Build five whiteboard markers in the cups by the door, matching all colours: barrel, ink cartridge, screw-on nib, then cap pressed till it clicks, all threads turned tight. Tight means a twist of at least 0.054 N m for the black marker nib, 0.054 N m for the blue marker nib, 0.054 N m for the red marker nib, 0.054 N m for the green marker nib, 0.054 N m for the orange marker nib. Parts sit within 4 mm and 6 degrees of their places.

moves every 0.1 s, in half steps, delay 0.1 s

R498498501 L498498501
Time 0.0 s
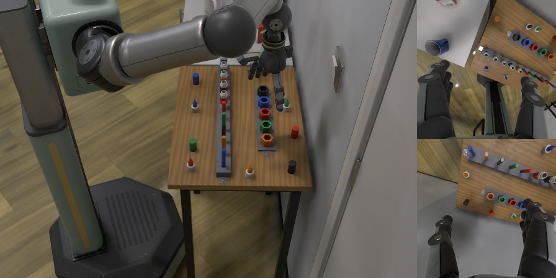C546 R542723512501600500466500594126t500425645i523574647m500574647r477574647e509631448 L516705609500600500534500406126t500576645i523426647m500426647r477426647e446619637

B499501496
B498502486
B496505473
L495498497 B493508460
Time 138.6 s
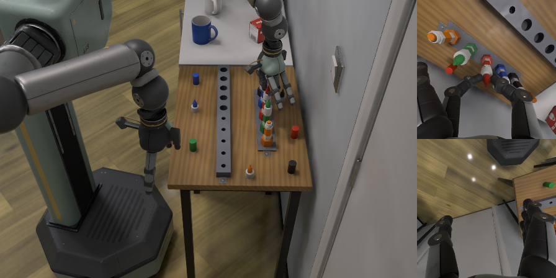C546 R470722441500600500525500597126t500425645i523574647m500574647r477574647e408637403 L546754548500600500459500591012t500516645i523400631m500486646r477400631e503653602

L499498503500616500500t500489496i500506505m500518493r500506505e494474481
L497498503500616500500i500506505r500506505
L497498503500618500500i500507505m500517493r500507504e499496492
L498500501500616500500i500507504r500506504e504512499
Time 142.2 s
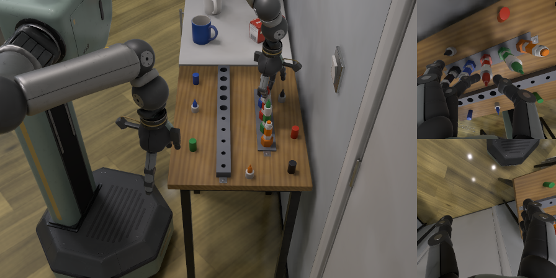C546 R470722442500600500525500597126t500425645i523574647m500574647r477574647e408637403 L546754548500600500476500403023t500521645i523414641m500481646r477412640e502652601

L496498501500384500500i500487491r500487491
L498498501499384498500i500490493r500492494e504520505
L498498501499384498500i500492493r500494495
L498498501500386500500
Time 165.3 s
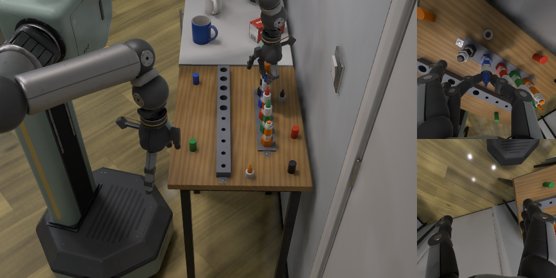C546 R470722442500600500525500597126t500425645i523574647m500574647r477574647e408637403 L546754563500600501523501403010t500514644i523423645m500486646r477423645e500650612

L499498503498618501500e501504502
L498500501499616498500
L496500501500614500500
L496498501500610500500
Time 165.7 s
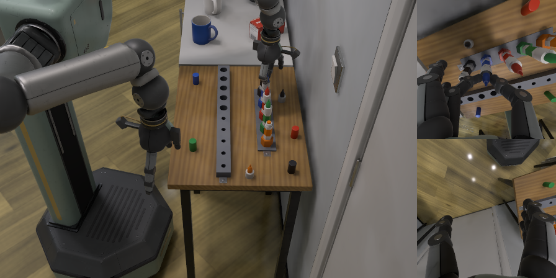C546 R470722442500600500525500597126t500425645i523574647m500574647r477574647e408637403 L546754563501600501440501420010t500514644i523423645m500486646r477423645e500649612

L498498501498570501500
hold
hold
L499498503500500500500
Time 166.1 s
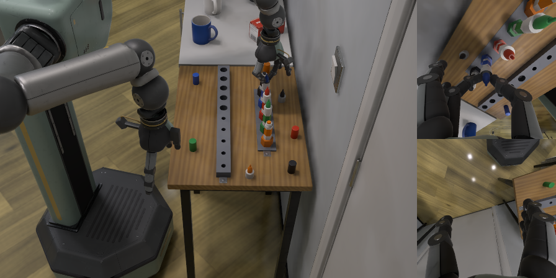C546 R470722442500600500525500597126t500425645i523574647m500574647r477574647e408637403 L546754563501600500419501442010t500514644i523423645m500486646r477423645e499647612

hold
hold
L498498501500502500500t500492497m500512496
L498498501500504500500t500497499m500504499
L498498501500504500500t500501500m500499500
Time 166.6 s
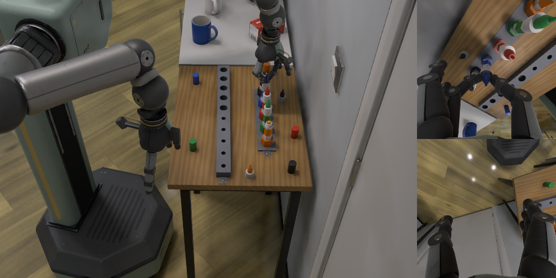C546 R470722442500600500525500597126t500425645i523574647m500574647r477574647e408637403 L547754563501600500418501443011t500514644i523423645m500486646r477423645e499647611

L498500501500504500500
L498500501500504500500t500501500
L498500501500496500500t500501500m500499500
L499498503500456500500t500503500m500497500
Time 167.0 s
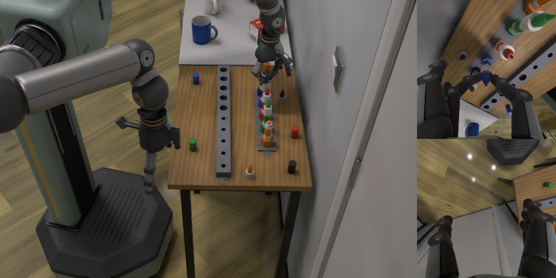C546 R470722442501600500525500597126t500425645i523574647m500574647r477574647e408637403 L547754563501600500417501445014t500516645i523423645m500484647r477423645e499647611

L497498503500414500500t500505500m500496500
L498498501499394498500t500504500i500498499r500498499
L498500501499390498500i500487493r500488494
L498498501500390500500t500502500i500483491r500483491
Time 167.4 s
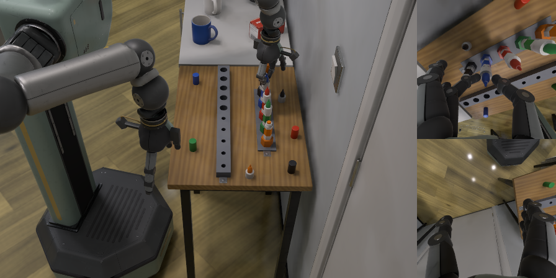C546 R470722442500600500525500597126t500425645i523574647m500574647r477574647e408637403 L547754563501600501465501406021t500520645i523422645m500481647r477422645e500652614

L499498503500390500500i500484490
L499498503500390500500i500487491r500487491
L498500501500390500500i500494495r500490492e504518499
L498500501500390500500
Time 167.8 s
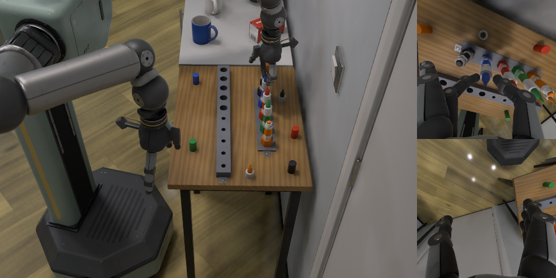C546 R470722442500600500525500597126t500425645i523574647m500574647r477574647e408637403 L547754563500600501537501407023t500521645i523405636m500480647r477406636e501656615

L498498501500390500500i500496496r500495496e503504495
L497498503502392499500i500496496
L498498501502390499500e502500493
L498500501500390500500
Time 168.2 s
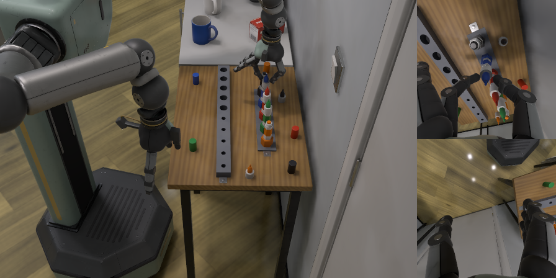C546 R470722442501600500525500597126t500425645i523574647m500574647r477574647e408637403 L546754563499600501597501474023t500521645i523399631m500480647r477397629e501658615

L498496501499392498500e501496496
L497500503500390500500
L498498501500388500500e501500496
L497500503500388500500e501498496
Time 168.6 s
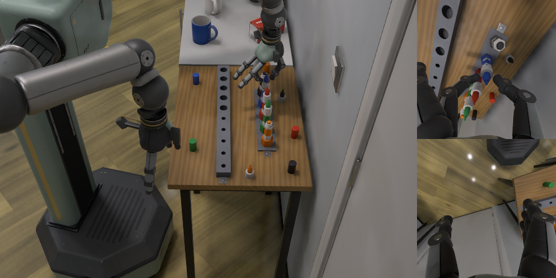C546 R470722442501600500525500597126t500425645i523574647m500574647r477574647e408637403 L546754563499600500585501553023t500521645i523398629m500480647r477398629e501658616

L498496501500390500500
L499498503500392500500e501502497
L499500503500390500500e501498496
L498498501500390500500e501498496
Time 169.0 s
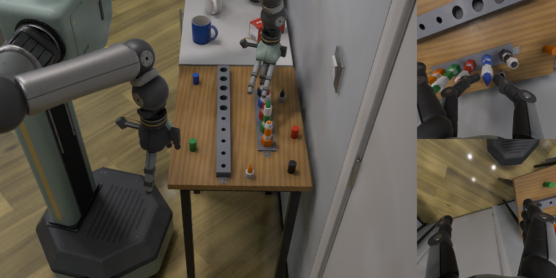C546 R470722442500600500525500597126t500425645i523574647m500574647r477574647e408637403 L547754563499600499518501598023t500521645i523398629m500480647r477398629e501657616

L496500501500388500500
L496498501502390499500e501502497
L497498503502388499500e501502497
L498496501499392498500e501496496
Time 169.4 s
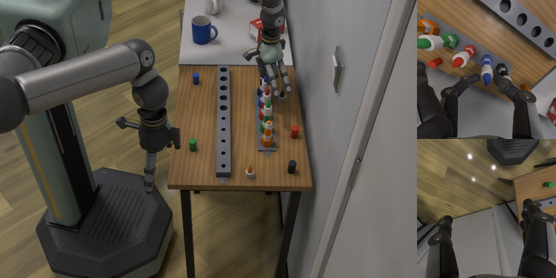C546 R470722442501600500525500597126t500425645i523574647m500574647r477574647e408637403 L546754563500600500439500579023t500521645i523398629m500480647r477398629e501658617

L498500501500390500500e501500496
L498498501500392500500
L498500501500396500500
L499498503500436500500
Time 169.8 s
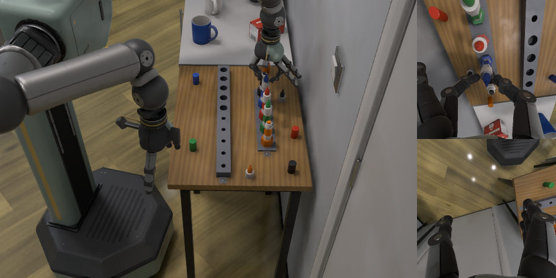C546 R470722441500600500525500597126t500425645i523574647m500574647r477574647e408637403 L546754563500600500400500509023t500521645i523398629m500480647r477398629e501660617

hold
hold
L498498501499500498500
hold
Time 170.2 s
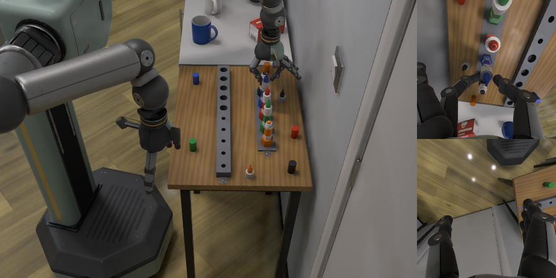C546 R470722442500600500525500597126t500425645i523574647m500574647r477574647e408637403 L546754563500600500400500491023t500521645i523398629m500480647r477398629e501661618

L498498501500500500500
hold
Lt500499500m500502500
L499500503500502500500t500495500m500505500
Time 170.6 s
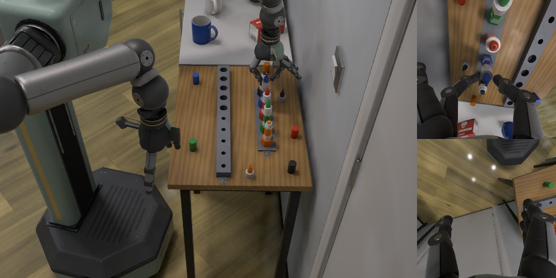C546 R470722442500600500525500597126t500425645i523574647m500574647r477574647e408637403 L546754563500600500400500490023t500521645i523398629m500480647r477398629e501661618

L499498503500504500500
L498498501500504500500m500505500
L498498501500512500500t500495500m500505500
L498500501500550500500t500498500m500504499e500488494
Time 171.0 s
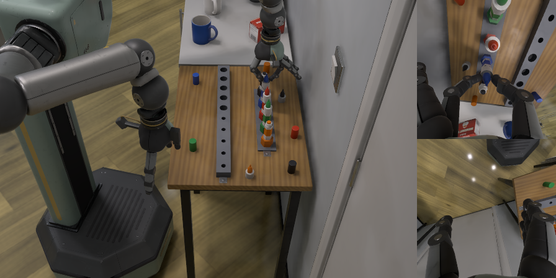C546 R470722442500600500525500597126t500425645i523574647m500574647r477574647e408637403 L546754563500600500400500493014t500517645i523398629m500485647r477398629e501660618

L498498501500592500500t500494498i500502502m500510496r500502502
L496498501500614500500t500490496i500505504m500516493r500506505e499478490
L498500501498616501500t500489495i500506505m500517492r500508506
L499500503498618501500t500488495i500506505m500518492r500507506e498476488
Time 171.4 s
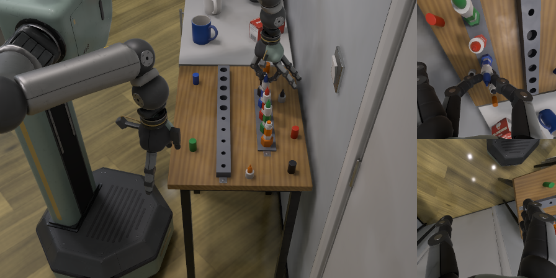C546 R470722442500600500525500597126t500425645i523574647m500574647r477574647e408637403 L546754563500600500419500558011t500516645i523400631m500487646r477401632e501656616

L497498503500616500500i500506505r500506505
L497498503500618500500i500507505r500507505
L498498501500618500500i500507504e500478479
L498498501500618500500i500507504r500504503e501486483
